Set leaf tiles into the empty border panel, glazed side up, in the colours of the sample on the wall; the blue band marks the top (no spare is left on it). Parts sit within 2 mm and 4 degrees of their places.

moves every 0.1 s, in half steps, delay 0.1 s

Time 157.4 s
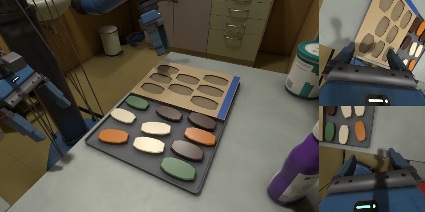C542 R437580326546589493483501401094e353551381 L501580408531591472483476404094e420552467

hold
B502500499
B508498496
B516496492
B523495489
B528494487
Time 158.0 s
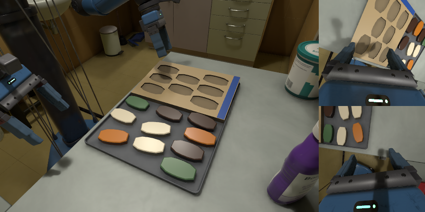C542 R437580322546588492481501402094e355551379 L503580402531590471481476405094e422552464

B532493485
B533492483
B532492484
B530493485
B526494487
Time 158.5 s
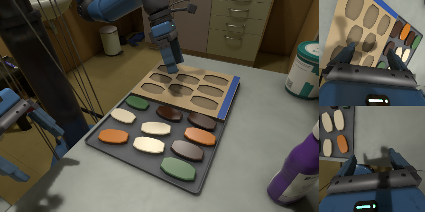C542 R441580301545589490476501403094e361551365 L511581378529591470476476406094e433552446

B520495490
B513497493
B506499497
hold
hold
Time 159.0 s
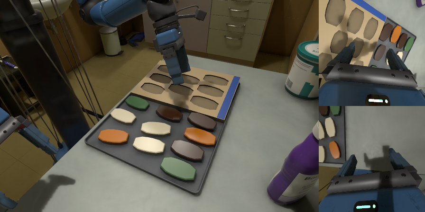C542 R441581292545589489473501404094e364551357 L514581367528591469473476407094e439552435

hold
hold
hold
L500502494501492502460
R500500500 L498500494503482503460
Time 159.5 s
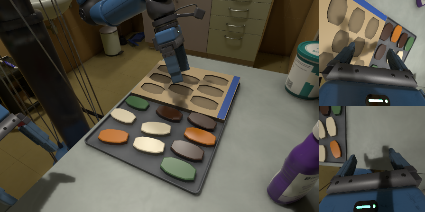C542 R441580293545589488473501404094e364551357 L513580368528591469474476406094e439552435

L492498494504468507460
L489500491503452510460
L488500484503440513471
L486500480502434514500
L485500479500430516500
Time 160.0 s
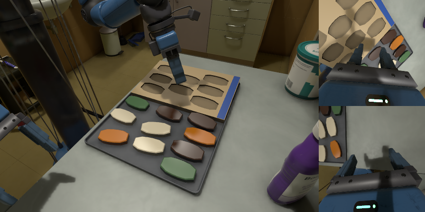C542 R441580293545589488473501404094e364551357 L511580364530594484517479404048e442551431

L485502479499430517500
L485500479496430517500
L483500480495430515500
L482500479492430515500
L483500475490430513500
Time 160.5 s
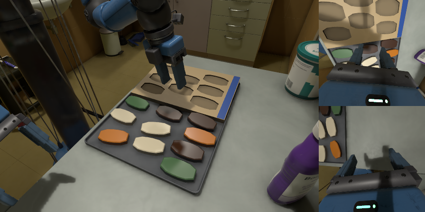C542 R441580293545589488473501404094e364551357 L507581359520598499576483437048e449549421

L483500475489430512500
L483500475487430509500
L485498473485432507500
L485498473485432507500
L485500473484430506500
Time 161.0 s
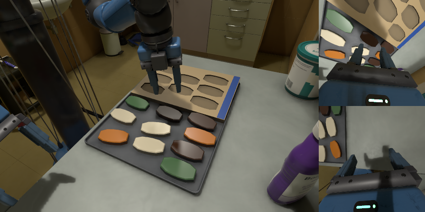C542 R441580293545589488473501404094e364551357 L502581351512599497599488499048e452548416

L485500473483430502500
L488498474483432499500
L489500472483432499500
L489506475483432496500
L489512475485432495500
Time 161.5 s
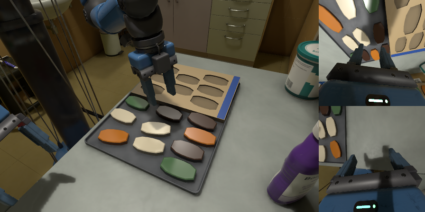C542 R441580293545589488473501404094e364551357 L499581344516598490578494562048e450548415

L489522475485432492500
L490530477487434490500
L492538481489442491500
L494540484492452491500
L495534488495468494500
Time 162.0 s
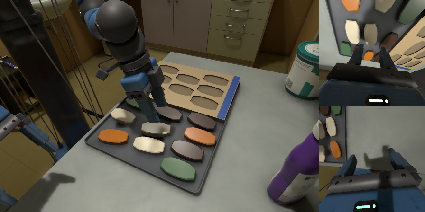C542 R441580293545589488473501404094e364551357 L496589337530595492529499596048e447548414

L496526493496480495500
L499514498
L498504501500498500500
hold
hold
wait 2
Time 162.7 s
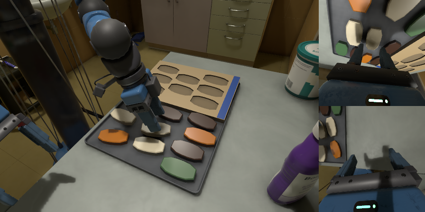C542 R441580293545589488473501404094e364551357 L495594336533594495516500599048e446548413

hold
L500498503
hold
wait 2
L497510500
L497522500
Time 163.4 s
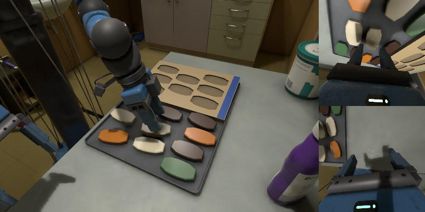C542 R441580293545589488473501404094e364551357 L495594336533594495516500599048e446548413

L498526501
L498526501
L498522501
L498514501
L500506500
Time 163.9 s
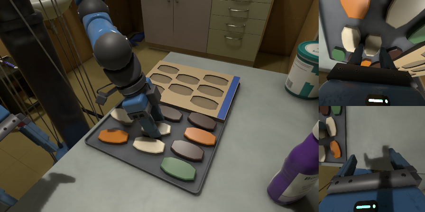C542 R441580293545589488473501404094e364551357 L495601337533594495516500599048e446548414

hold
hold
L500498500500500500483
hold
hold
hold
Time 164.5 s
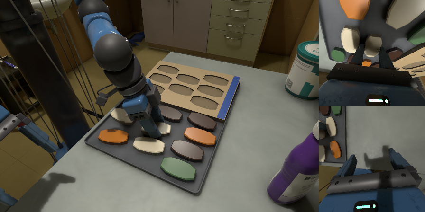C542 R441580293545589488473501404094e364551357 L495601337533594495516500599043e446548414

hold
hold
L500486500
L503470500
L508460506500502500500
L519458516500504500500
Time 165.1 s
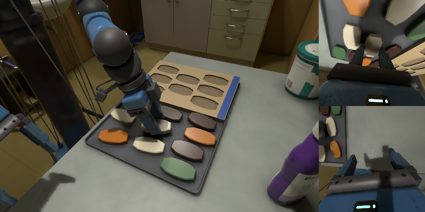C542 R441580293545589488473501404094e364551357 L496597337533594495516500599043e446548414

L535462531501508502500
L552470545503514500500
L568478558502518499500
L576486564502518499500
L577494565502518499500
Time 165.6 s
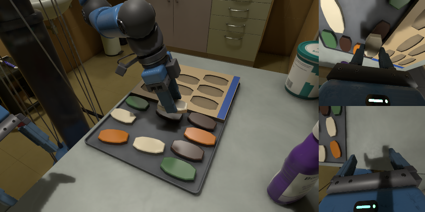C542 R441580293545589488473501404094e364551357 L509589348532594491528499596043e448549418

L577502565504520499500
L579506567504520499500
L576510564503520497500
L565514557502518499500
L553514547502514499500
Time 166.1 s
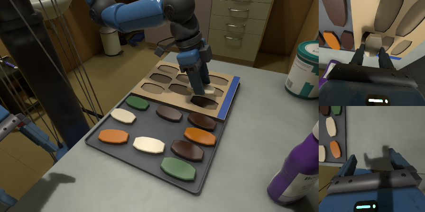C542 R441580293545589488473501404094e364551357 L530590366530594488546497589043e452549424

L537510531502508499500
L521508519502506499500
L509504508
hold
hold
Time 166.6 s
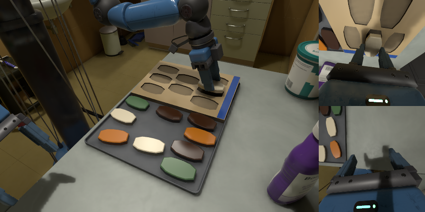C542 R441580293545589488473501404094e364551357 L538593373530594487552496585043e455549425

L500506500
L500514500499500498500
L498516501
L498514501
L498512501
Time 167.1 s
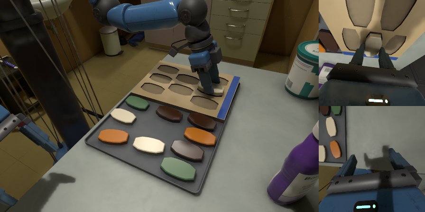C542 R441580293545589488473501404094e364551357 L538596373531594486552496585043e454549425

L500510500
hold
hold
L498502501500500500510
L500502500500500500506
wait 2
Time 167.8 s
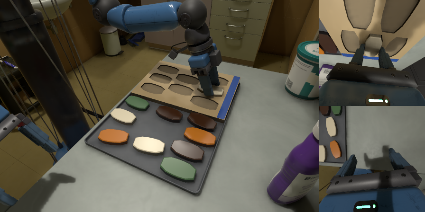C542 R441580293545589488473501404094e364551357 L538598373531594486552496585043e454549425

hold
hold
hold
hold
L500498500
L500488500
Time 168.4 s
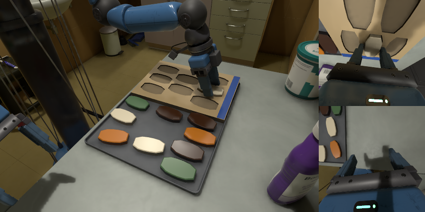C542 R441580293545589488473501404094e364551357 L538598373531594486552496585049e454549425

L499478498
L493470492
L484470487
L466472476498500501500
L449478465498500501470
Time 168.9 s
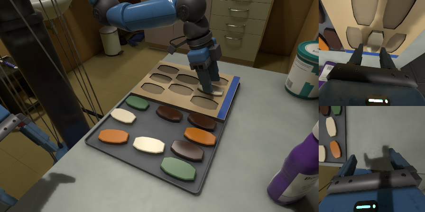C542 R441580293545589488473501404094e364551357 L536592371531594486552496585049e454549425

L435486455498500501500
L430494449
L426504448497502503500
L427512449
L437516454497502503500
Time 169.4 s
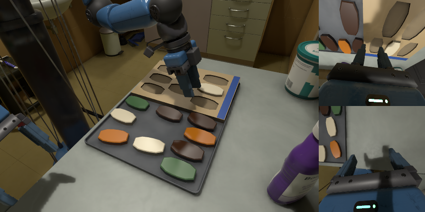C542 R441580293545589488473501404094e364551357 L519589359530594484552498585029e448550425

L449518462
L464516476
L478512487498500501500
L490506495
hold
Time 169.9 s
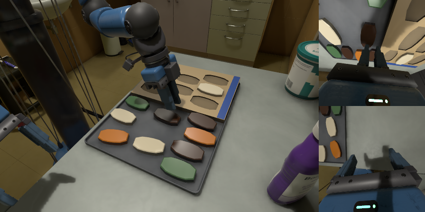C542 R441580293545589488473501404094e364551357 L506594350528594483553499585019e445551425

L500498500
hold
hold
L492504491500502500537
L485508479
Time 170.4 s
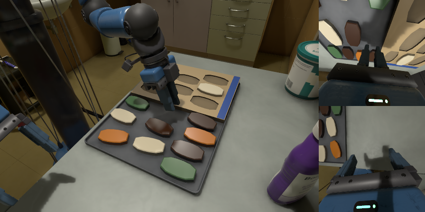C542 R441580293545589488473501404094e364551357 L506594350528594483553500585019e445551425

L472510461500504500500
L460508447500506500500
L467508455
L479510473498502501500
L491516489
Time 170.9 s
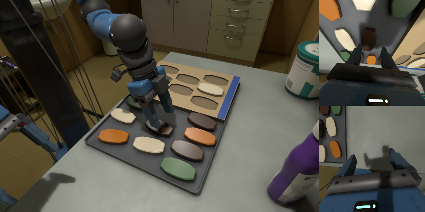C542 R441580293545589488473501404094e364551357 L498596339528594482555500583056e445550421

L497522497500502500493
L500520500
L500514500
hold
hold
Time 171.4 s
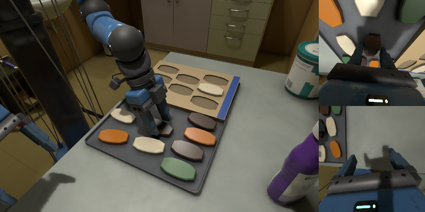C542 R441580293545589488473501404094e364551357 L497601338527594481557500582049e445550420

L501500502500500500483
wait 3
L500500500
hold
hold
L500486500
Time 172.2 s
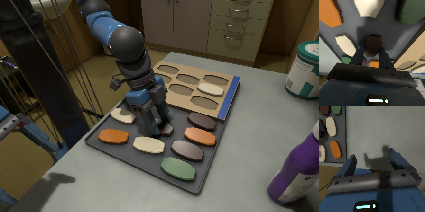C542 R441580293545589488473501404094e364551357 L497601338527594481557500582043e445550420

L501470502
L508460506
L517458517500498500500
L531462534
L549468551
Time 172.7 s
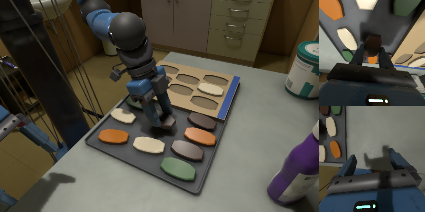C542 R441580293545589488473501404094e364551357 L499594340527594482556500583043e446550420

L562476563502498499500
L570484572503496497500
L571492573
L573498572503498500500
L573500572503496500500
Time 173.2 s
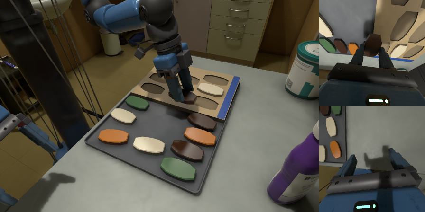C542 R441580293545589488473501404094e364551357 L516588357528594483555499584043e447550425

L571502573503496497500
L571508573
L570510572502498499500
L563510564502496499500
L550512552
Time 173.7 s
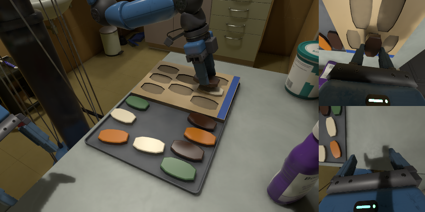C542 R441580293545589488473501404094e364551357 L536590377529595485553497585043e453550427

L534510534
L520506520502500499500
L508502509
L503500503
hold
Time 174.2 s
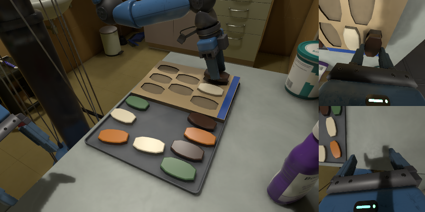C542 R441580293545589488473501404094e364551357 L545592386529595486552496585043e456549428

hold
L500506500502498499500
L498514501
L498516501500500497500
L498514501
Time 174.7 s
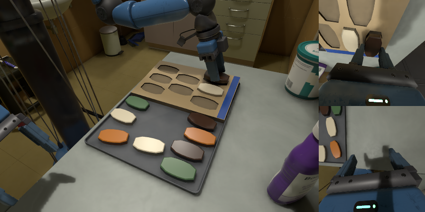C542 R441580293545589488473501404094e364551357 L545595386530594487551495586043e456549428

L498512501
L500510500
hold
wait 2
L498502501500500500510
L498502501500500500506
